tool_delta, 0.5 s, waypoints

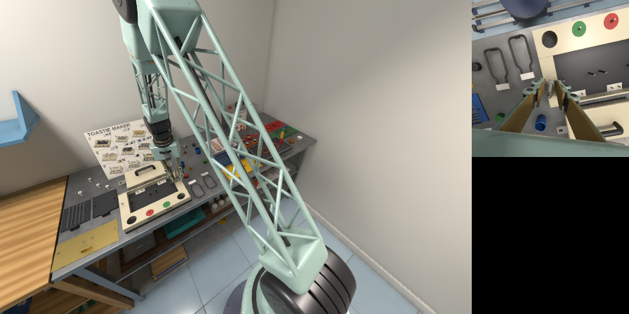R -338 664 614, 0 100 0, -97 0 -25, 32. Base. Camera 743, 0 64 76, 100 0 0

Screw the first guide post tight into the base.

R500500500500500469487 B500500500
